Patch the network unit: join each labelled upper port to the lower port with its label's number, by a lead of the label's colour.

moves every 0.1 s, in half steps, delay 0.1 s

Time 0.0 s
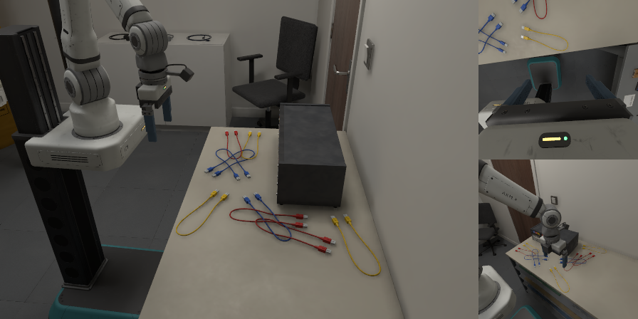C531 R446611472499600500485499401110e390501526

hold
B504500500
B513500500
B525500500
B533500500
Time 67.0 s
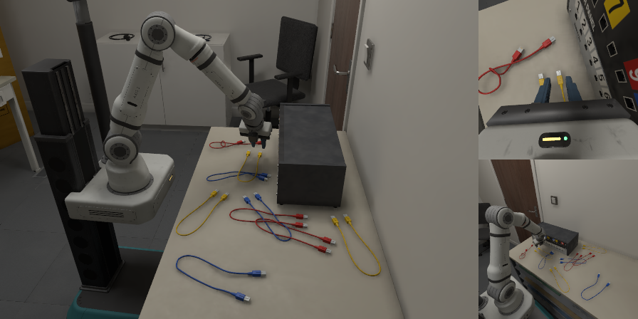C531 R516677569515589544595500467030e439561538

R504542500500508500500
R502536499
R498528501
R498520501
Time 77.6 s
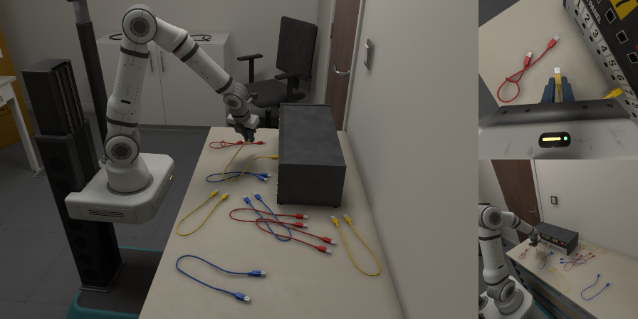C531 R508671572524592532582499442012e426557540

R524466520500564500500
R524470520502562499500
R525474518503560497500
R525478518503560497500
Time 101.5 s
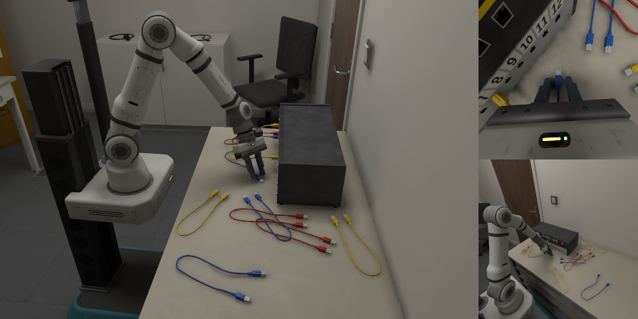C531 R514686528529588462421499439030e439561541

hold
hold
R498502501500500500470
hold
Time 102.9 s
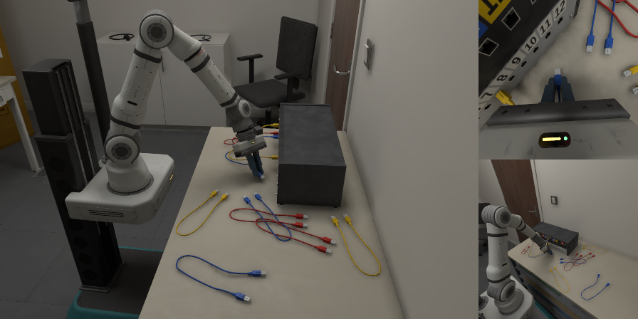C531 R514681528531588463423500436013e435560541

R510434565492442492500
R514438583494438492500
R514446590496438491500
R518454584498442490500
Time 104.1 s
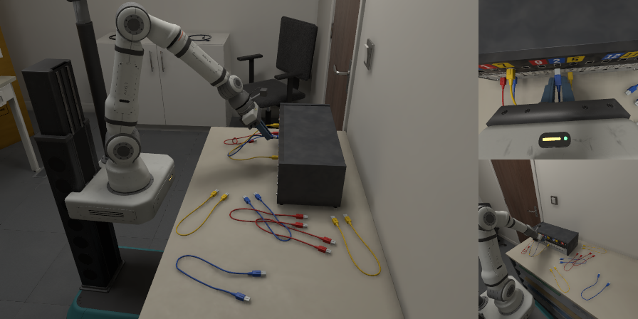C531 R525661556560580493490499401012e420555541

hold
R504500498500500494500
R508500499500500489500
R509500501501500491500
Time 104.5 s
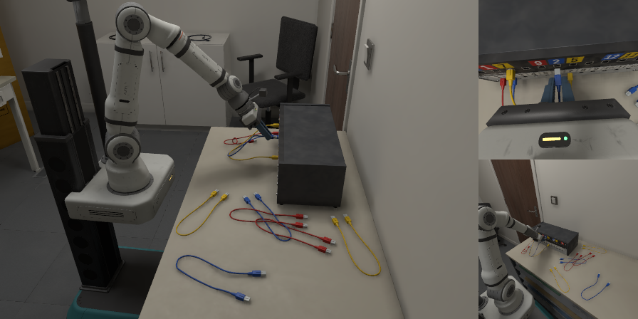C531 R526661556562578493490499401012e420555541

R507500501
R506500500
R508498499
hold
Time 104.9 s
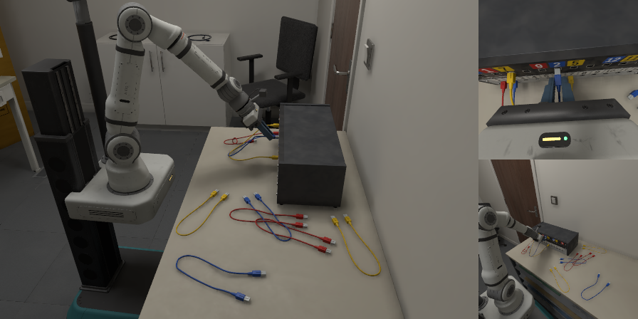C531 R528661556564576493490499401012e421555541

hold
R504498500
R511498500
R517498499
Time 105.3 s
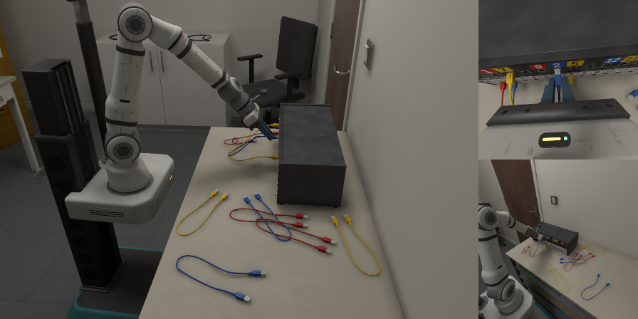C531 R528661556564577493489499401012e422556541

R515498500
R513498499
R517498499
R517498499
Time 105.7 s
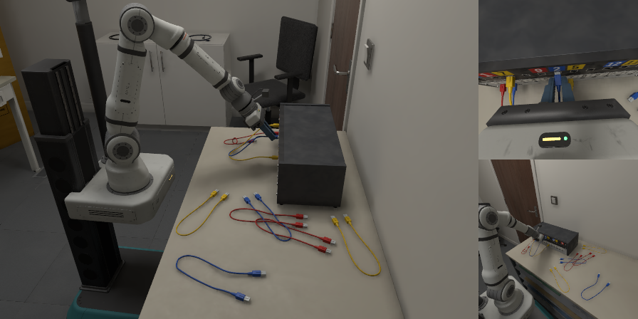C531 R530661555564577493489499401012e423556542

hold
hold
R514498498
hold
R514498498
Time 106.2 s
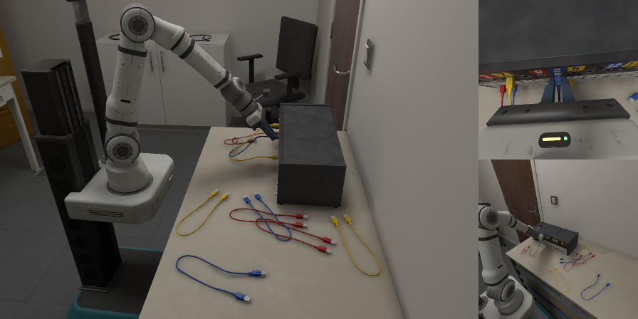C531 R530661555564577493489499401012e424556542

hold
R513498499
hold
hold
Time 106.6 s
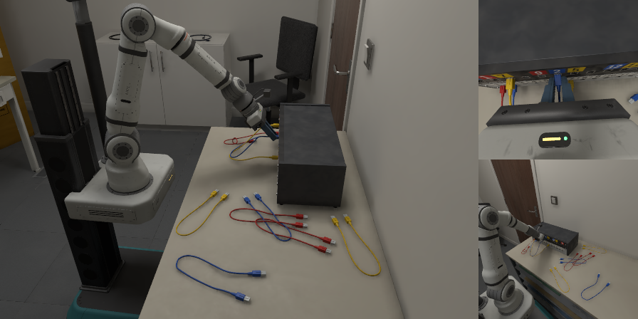C531 R531661555564577493490499401012e424556542

hold
R502500499
R501498502499500498512
hold
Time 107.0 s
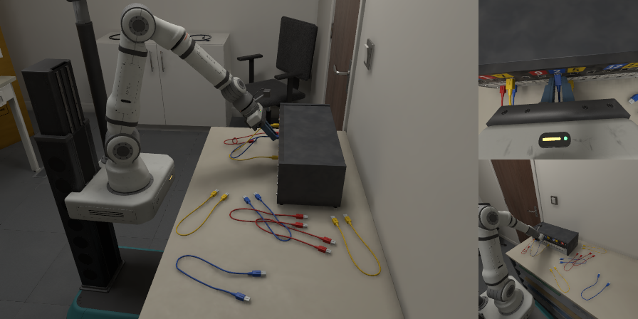C531 R531661555564577493490500401012e424556542

hold
hold
R497496499
R481480501
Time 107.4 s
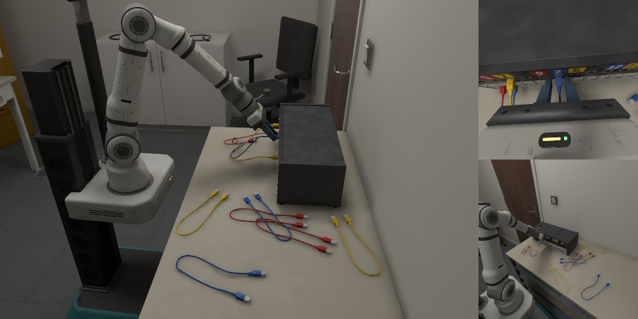C531 R531661556564576493489499401024e424556542

R467462505500504500500
R461460516500518500500
R467472529501534502520
R476486545501550502500
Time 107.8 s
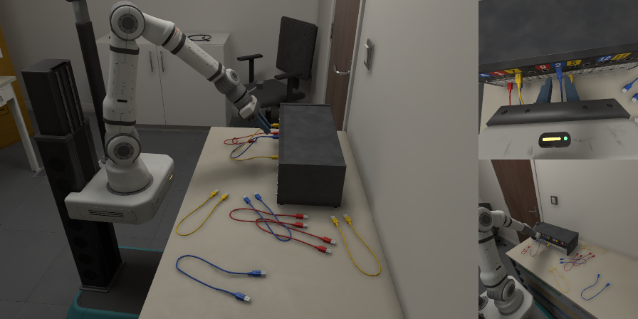C531 R524654558563576487481499402024e416554541

R480496554501560502500
R482506560500566500500
R483512563499566498500
R484518565497566499500
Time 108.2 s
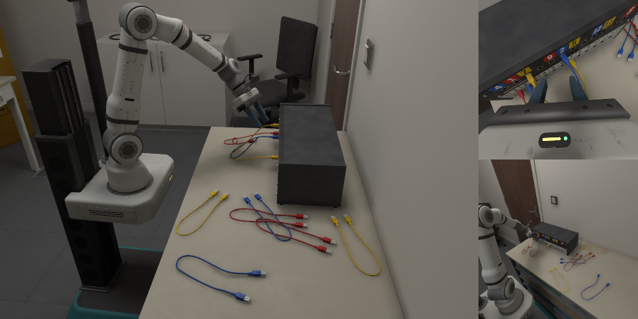C531 R520653570552576461440500420044e422556549

R484522565497568499500
R487528566497568499500
R488532568497568497500
R489538567495566498500
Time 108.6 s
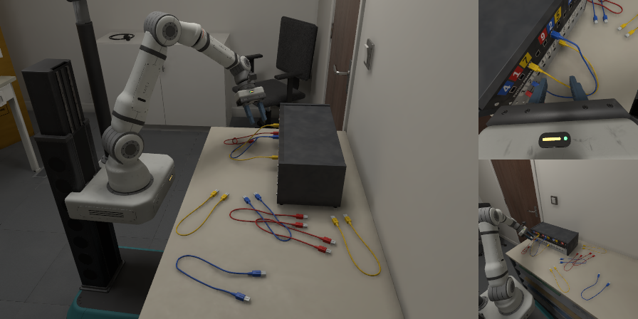C531 R517658584527575440409500459044e437566566

R490542565496566500500
R493546561496566500500
R494548559496566500500
R496550552496562502500
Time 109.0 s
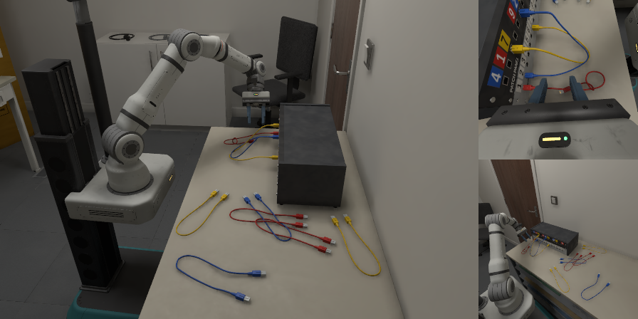C531 R515668598495572431400501508044e452583582

R498550542496554502500
R501548528496538502500
R500542515498524501500
R499524507500512500500
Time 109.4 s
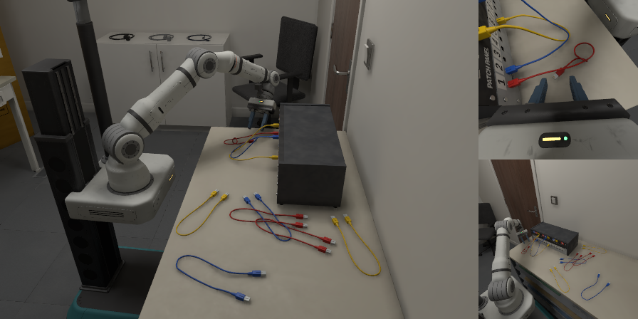C531 R515678606471570435409501541044e464601590

hold
hold
hold
hold
R495508487500504500500
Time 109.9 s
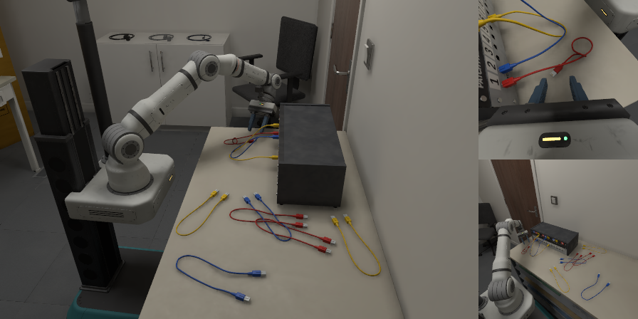C531 R515680607469570436410501545044e466604590

R489518474500506500500
R486520467500508500500
R484518468500508500500
R485514469
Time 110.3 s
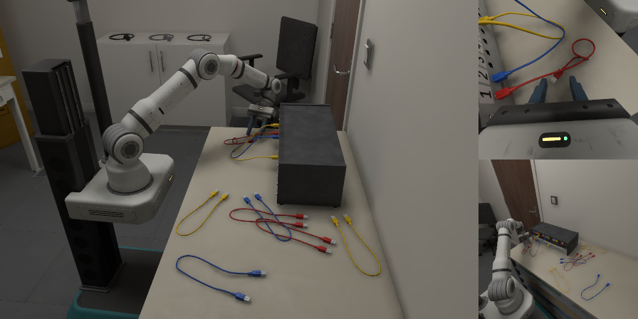C531 R512684601466570438413501549044e466601588

R486512473500502500500
R491506484
hold
hold
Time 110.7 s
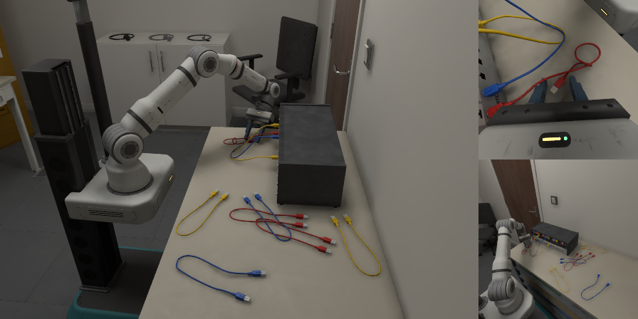C531 R510686597465570438413501550044e465598585

R499500498500500500460
R499500498500500500460
R500498500500500500460
R500498500500500500461
hold
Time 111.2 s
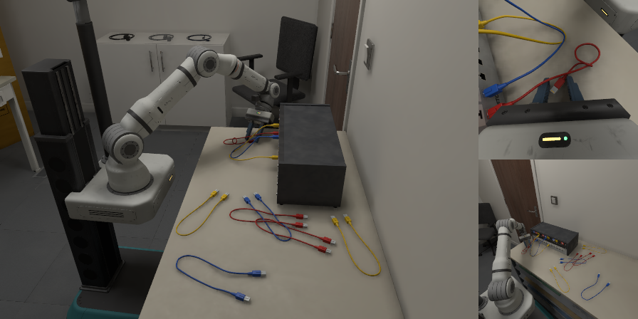C531 R510686597465570438413501550030e465598585

hold
hold
hold
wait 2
R506500526500496500500
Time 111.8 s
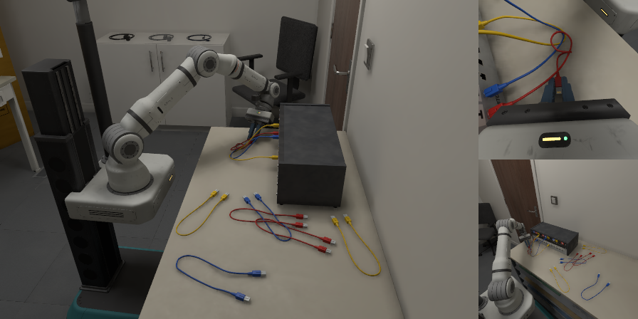C531 R510686597465570438413501550012e465598585

R514496553502492499500
R517484577507488497500
R512468584515486494500
R499444581524486490500
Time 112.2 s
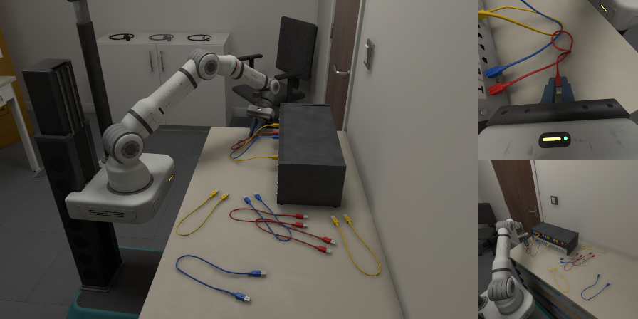C531 R513684606469572438411501545012e465603590

R485424567531486487500
R473410550535488485500
R466406538537488484500
R465402530539490485500
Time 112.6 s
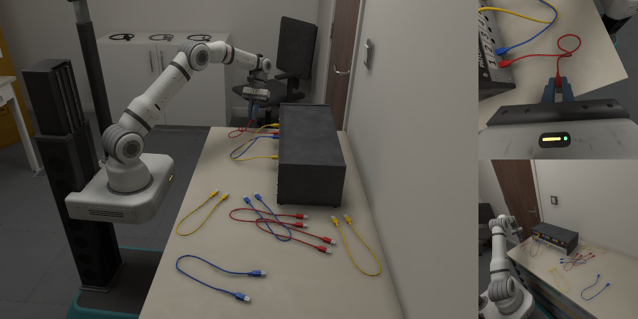C531 R510670621482586452407501536012e456591589

R463400525540492487500
R463400520538492488500
R461400516538492488500
R462396514539492490500
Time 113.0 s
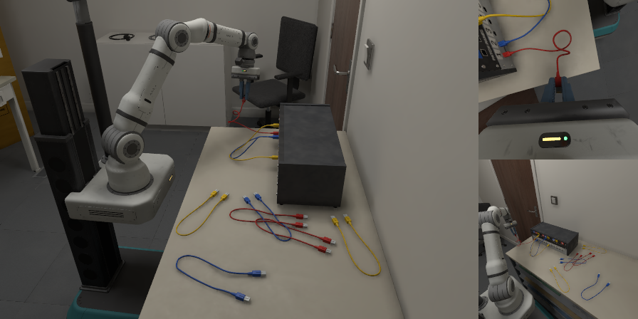C531 R503649627494597477404501529012e441572577

R463396511539492490500
R463396511539494490500
R463394509542494491500
R464394507542494491500
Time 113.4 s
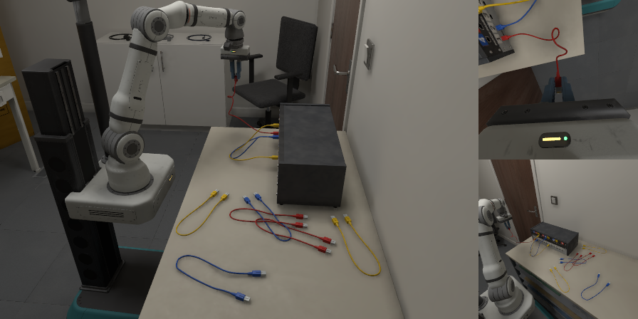C531 R495627630503600506403501524012e426560562

R466398506540494492500
R470410506534496494500
R477430503526498495500
R487462501514498498500
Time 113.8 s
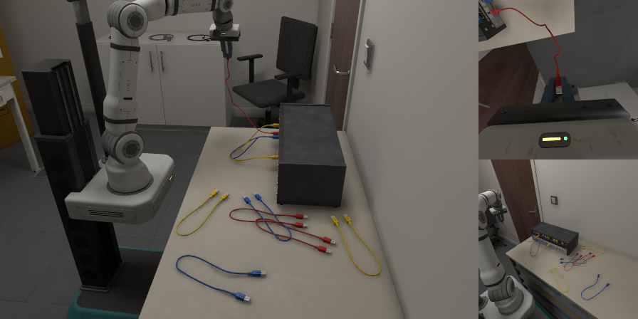C531 R487605631508593535402501521012e413555549

hold
R501500502
hold
hold
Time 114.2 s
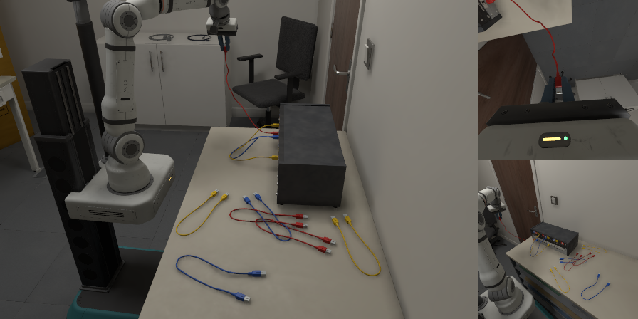C531 R486600631509591541402500520012e411554546

R472490496510490498500
R443484489520480496500
R425500467524474496500
R424530449526470500500
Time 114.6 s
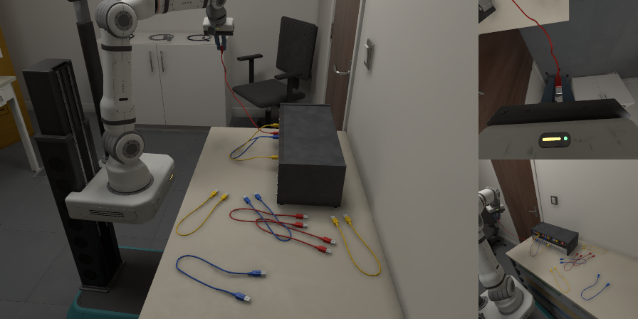C531 R480599630507588547401501513012e406553542

R441558438525468502500
R458570431522470501500
R475580430519472503500
R485584428516476502500
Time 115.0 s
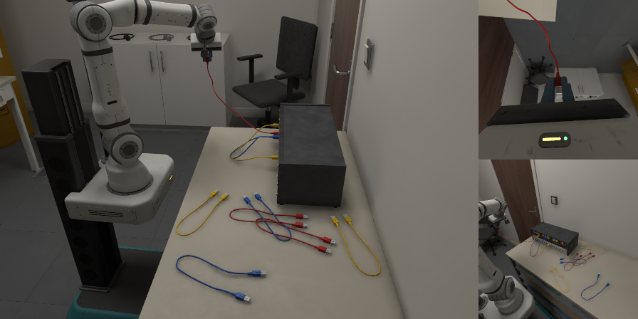C531 R467609618494577563400500491012e392553531

R494586429516478502500
R496586430515480505500
R499586431515482505500
R498586429514486503500
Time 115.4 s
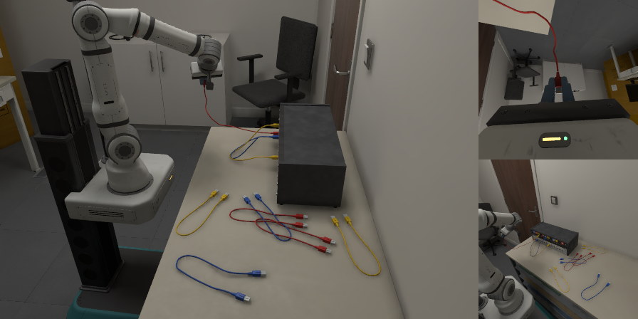C531 R464627603481568571403500474012e393553533

R499584426512490503500
R501582426513492505500
R504582427513494505500
R505582424513498505500
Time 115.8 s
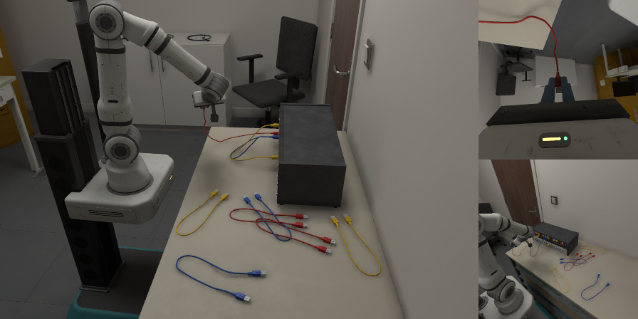C531 R464645587473559576406500467012e407553536

R506580422510500504500
R509578418510502504500
R511574417510504504500
R514570414510506504500
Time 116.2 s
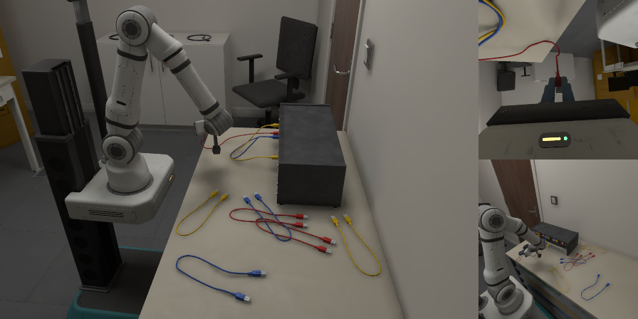C531 R465662571471550582406500467012e428557531

R519564412510508502500
R522560413510510502500
R518548425505508502500
R513534444503506501500
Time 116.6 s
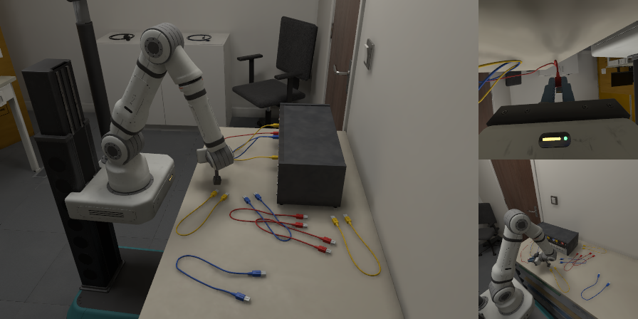C531 R468676552476541588404500473012e446567515

R507516471
R504506490
hold
hold
